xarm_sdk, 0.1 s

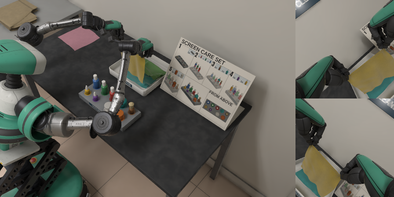R 656 -330 237, 26 8 -96, 95 15 27, 0, tips 14 41 126, 21 49 125, 3 49 126, -12 47 122, -28 49 109. L 675 -165 238, 25 -11 -96, -93 25 -27, 0, tips 14 -42 125, 22 -52 126, 4 -50 126, -13 -46 122, -28 -49 109. Base. Camera -169 -1016 1124, 52 41 -75, 63 -78 1
right.set_servo_cartesian([655.8, -330.4, 237.5, 164.3, -2.0, 99.3])
right.set_gripper_position(0)
right.move_thumb(14.0, 40.8, 125.6)
right.move_index(21.0, 49.2, 125.2)
right.move_middle(3.2, 48.7, 126.0)
right.move_ring(-12.2, 46.8, 121.9)
right.move_little(-28.0, 48.7, 109.3)
left.set_servo_cartesian([675.1, -165.4, 237.6, -164.3, -2.4, -106.0])
left.set_gripper_position(0)
left.move_thumb(14.3, -42.4, 124.7)
left.move_index(22.5, -51.8, 126.1)
left.move_middle(4.4, -49.9, 126.1)
left.move_ring(-12.7, -46.4, 121.9)
left.move_little(-27.7, -49.1, 109.3)
base.move(0.0, 0.0, 0.0)

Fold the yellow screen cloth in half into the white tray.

right.set_servo_cartesian([655.7, -330.8, 237.5, 164.3, -2.0, 99.3])
right.move_thumb(16.1, 56.5, 120.4)
right.move_index(20.1, 41.4, 122.7)
right.move_middle(4.2, 44.9, 124.3)
right.move_ring(-12.2, 46.7, 121.8)
right.move_little(-27.9, 48.7, 109.4)
left.set_servo_cartesian([675.1, -165.0, 237.8, -164.3, -2.4, -106.0])
left.set_gripper_position(4)
left.move_thumb(15.7, -54.9, 120.5)
left.move_index(20.5, -41.4, 122.0)
left.move_middle(4.7, -44.9, 123.7)
left.move_little(-27.6, -49.5, 109.2)
base.move(0.0, 0.1, 0.0)
